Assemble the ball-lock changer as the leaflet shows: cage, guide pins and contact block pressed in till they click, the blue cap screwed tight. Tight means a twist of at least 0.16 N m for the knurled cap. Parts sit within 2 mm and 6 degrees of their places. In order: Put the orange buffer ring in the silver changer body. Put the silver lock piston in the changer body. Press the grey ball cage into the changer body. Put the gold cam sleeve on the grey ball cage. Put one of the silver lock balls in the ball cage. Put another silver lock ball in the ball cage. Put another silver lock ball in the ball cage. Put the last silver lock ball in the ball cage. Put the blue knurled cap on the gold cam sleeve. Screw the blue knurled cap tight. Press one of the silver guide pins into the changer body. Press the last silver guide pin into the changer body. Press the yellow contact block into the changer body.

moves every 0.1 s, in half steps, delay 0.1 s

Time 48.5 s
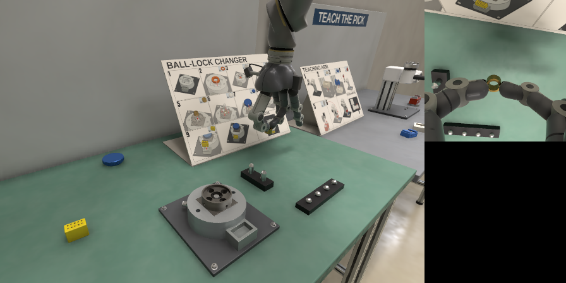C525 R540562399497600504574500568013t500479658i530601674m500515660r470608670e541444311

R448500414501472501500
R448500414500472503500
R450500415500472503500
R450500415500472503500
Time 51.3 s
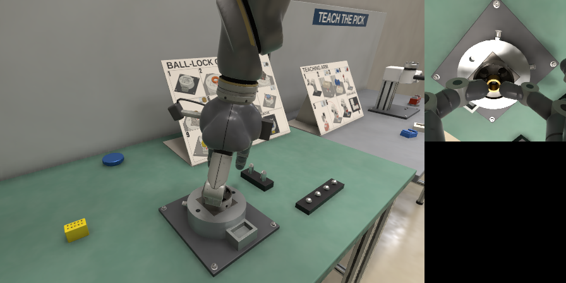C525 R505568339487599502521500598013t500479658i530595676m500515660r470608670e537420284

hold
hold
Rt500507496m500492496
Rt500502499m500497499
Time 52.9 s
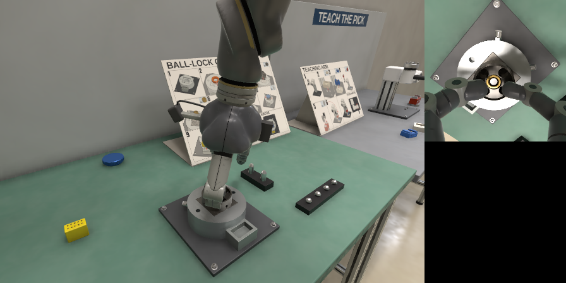C525 R505569339487599502521500598017t500478658i530624658m500519661r470622659e537420284

R559482512500494497500
R585490516500494494500
R600496519498492493500i500501499
R605498521498488490500
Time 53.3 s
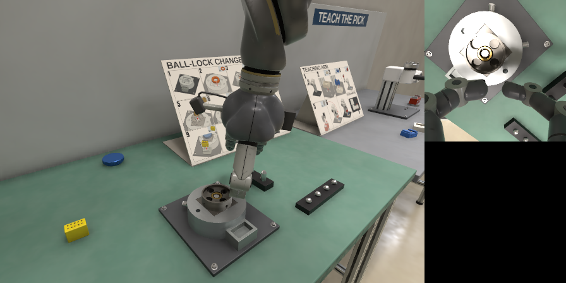C525 R517565342489599502517500599017t500478658i530623658m500519661r470625657e542418284

R606502522498488490500
R602506521499490492500i500502498
R593520519499490492500
R580534515499492492500
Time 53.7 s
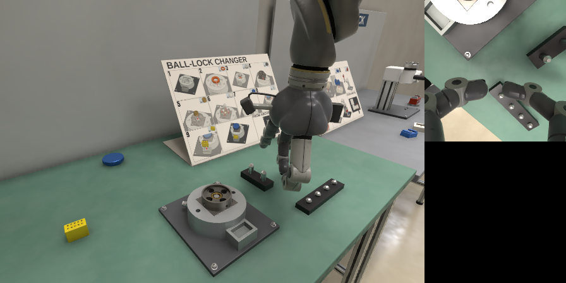C525 R540566347495600500508500600017t500478658i530623659m500519661r470625657e551417288

R552540511501494493500
R523538504i500503497
R504522501
hold
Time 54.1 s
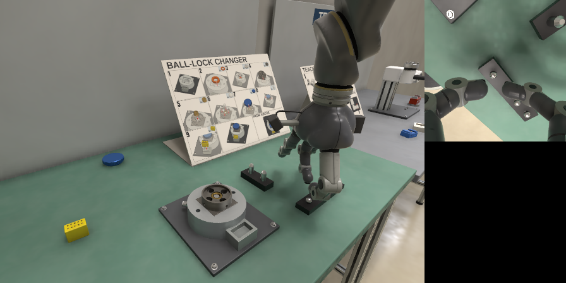C525 R553574349500600500504500600017t500478658i530623659m500519661r470625657e553421295

R500500500
hold
R500502500
R500514497
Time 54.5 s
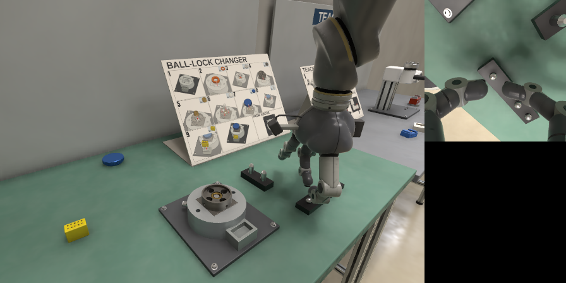C525 R553575349500600500504500600017t500478658i530622659m500519661r470625657e553422296

R501524496
R501526499
R500520500500498500500
R501514499
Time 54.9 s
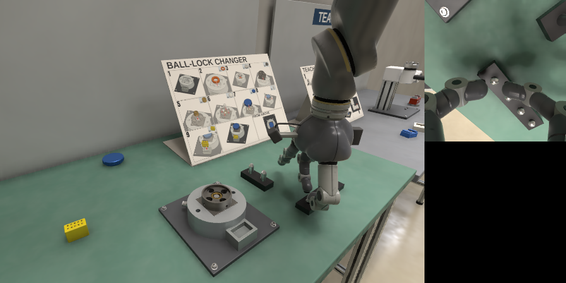C525 R553579349500600500504500600017t500478658i530622659m500519661r470625657e552424299

R500508500
hold
R500500500
hold
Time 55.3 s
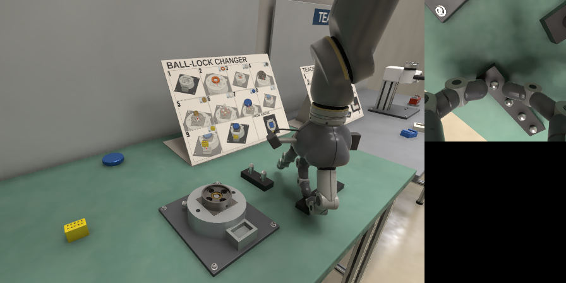C525 R553581349500600500503500600017t500478658i530622659m500519661r470625657e552426300

hold
Rt500505500i500502498m500495500
Rm500494500
Rt500505500
Rt500504499m500494499
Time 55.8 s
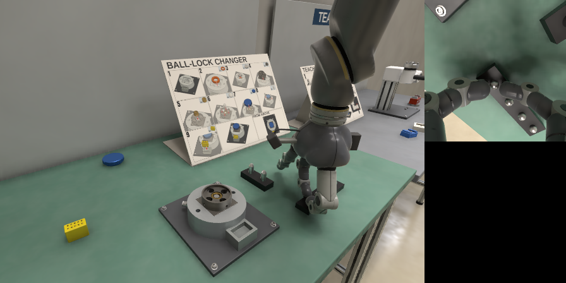C525 R553581349500600500503500600009t500482658i530622660m500514661r470625657e552426300

Rt500504500m500494500
Rt500504500m500495500
Rt500501499m500497498r500499501
Rt500502497i500500499m500494495r500496504
R500498500t500504496i500495504m500492494r500493506
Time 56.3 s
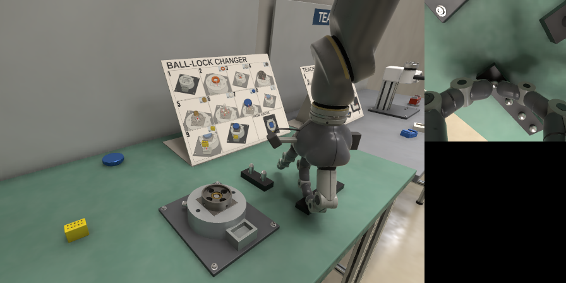C525 R553581349500600500503500600004t500484659i530621660m500512662r470625657e552425300

R500480500i500493506r500492507
R496458499t500506497i500494505m500492496r500490508
R481436497i500495503r500493505e486464453
R463424497i500496503r500494504
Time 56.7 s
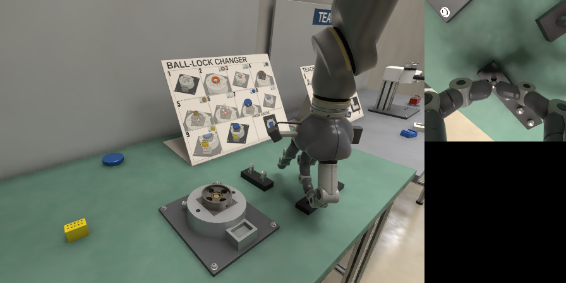C525 R553576349500600500503500600005t500483658i530613667m500511660r470615665e553423297

R433436494
R412456491i500501499r500496503
R397480489r500495503
R392494489
